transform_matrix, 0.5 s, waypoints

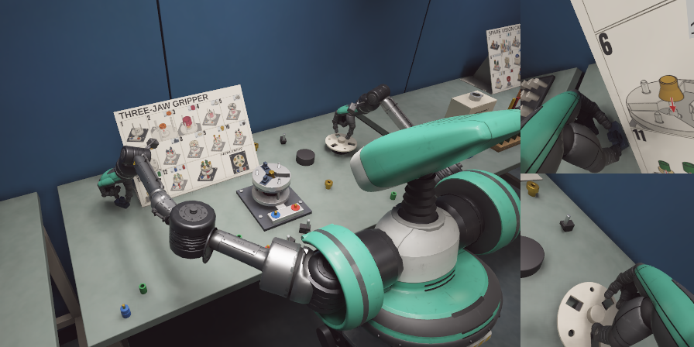R 665 -299 77, 0 0 -100, 98 17 0, 25, tips 15 19 124, 15 74 125, 6 44 74, -10 40 67, -22 39 60. L 718 502 38, 0 0 -100, -77 -64 0, 14, tips 15 -26 125, 15 -67 126, 7 -44 74, -10 -40 66, -22 -39 59. Base. Camera -258 560 840, 69 -38 -62, -47 -88 2
right matrix: -0.174 0.985 -0.004 0.665 0.985 0.174 0.000 -0.299 0.000 -0.004 -1.000 0.077; gripper: 0.025; thumb: 0.015 0.019 0.124; index: 0.015 0.074 0.125; middle: 0.006 0.044 0.074; ring: -0.010 0.040 0.067; little: -0.022 0.039 0.060
left matrix: 0.642 -0.766 0.002 0.718 -0.766 -0.642 -0.003 0.502 0.004 0.000 -1.000 0.038; gripper: 0.014; thumb: 0.015 -0.026 0.125; index: 0.015 -0.067 0.126; middle: 0.007 -0.044 0.074; ring: -0.010 -0.040 0.066; little: -0.022 -0.039 0.059
base: 0.000 0.000 0.000

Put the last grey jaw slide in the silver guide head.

right matrix: -0.177 0.984 -0.001 0.665 0.984 0.177 0.000 -0.299 0.000 -0.001 -1.000 0.077; thumb: 0.015 0.020 0.124; index: 0.015 0.075 0.125; middle: 0.006 0.044 0.073; little: -0.021 0.039 0.059
left matrix: 0.640 -0.768 -0.001 0.718 -0.768 -0.640 -0.003 0.502 0.002 0.003 -1.000 0.039; gripper: 0.003; thumb: 0.015 -0.034 0.125; index: 0.016 -0.058 0.126; middle: 0.006 -0.044 0.074; little: -0.021 -0.039 0.059
base: 0.000 0.000 -0.001
